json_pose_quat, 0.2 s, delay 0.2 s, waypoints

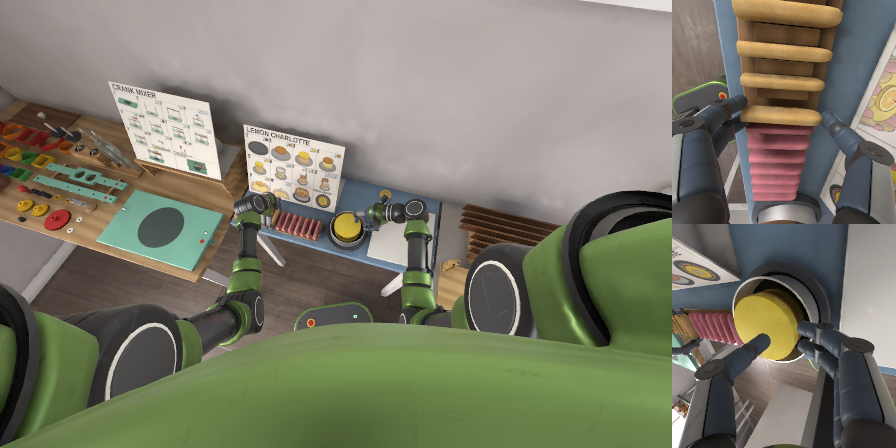R 459 -164 108, 17 39 -91, -40 -81 -42, 29, tips 0 -24 145, 12 23 146, -12 23 146. L 572 192 40, 3 -1 -100, 91 -42 4, 79, tips 0 49 145, 12 -47 146, -12 -47 146. Base. Camera 94 -9 933, 41 -6 -91, -14 -99 0
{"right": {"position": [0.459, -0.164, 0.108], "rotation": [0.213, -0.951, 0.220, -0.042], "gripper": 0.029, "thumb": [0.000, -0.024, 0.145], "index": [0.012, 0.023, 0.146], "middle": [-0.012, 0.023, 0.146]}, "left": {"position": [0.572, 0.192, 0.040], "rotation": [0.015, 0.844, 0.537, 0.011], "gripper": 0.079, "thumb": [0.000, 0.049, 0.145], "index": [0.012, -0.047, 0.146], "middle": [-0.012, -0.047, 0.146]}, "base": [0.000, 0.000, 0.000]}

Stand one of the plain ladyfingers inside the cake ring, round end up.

{"right": {"position": [0.512, -0.048, 0.185], "rotation": [0.048, -0.931, 0.361, -0.017], "gripper": 0.031, "thumb": [0.000, -0.025, 0.145], "index": [0.012, 0.024, 0.146], "middle": [-0.012, 0.024, 0.146]}, "left": {"position": [0.540, 0.137, 0.102], "rotation": [0.250, 0.845, 0.453, 0.132], "gripper": 0.064, "thumb": [0.000, 0.047, 0.145], "index": [0.012, -0.044, 0.146], "middle": [-0.012, -0.044, 0.146]}}
